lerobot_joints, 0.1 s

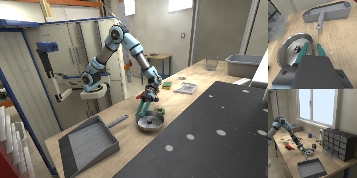R joints 21 39 1 110 -64 69 172, 519 -479 34, -45 -72 -53, -66 67 -34, 34. Torso joints 625. Camera 524 -1070 457, -4 91 -41, 100 1 -8
{"j1.pos": 21.5, "j2.pos": 39.3, "j3.pos": 1.2, "j4.pos": 110.4, "j5.pos": -63.9, "j6.pos": 68.7, "j7.pos": 171.7, "grip.pos": 42, "t1.pos": 625.0}

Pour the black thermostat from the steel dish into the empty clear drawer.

{"j1.pos": 21.5, "j2.pos": 39.2, "j3.pos": 1.2, "j4.pos": 110.5, "j5.pos": -64.0, "j6.pos": 68.5, "j7.pos": 171.8, "grip.pos": 42, "t1.pos": 625.0}
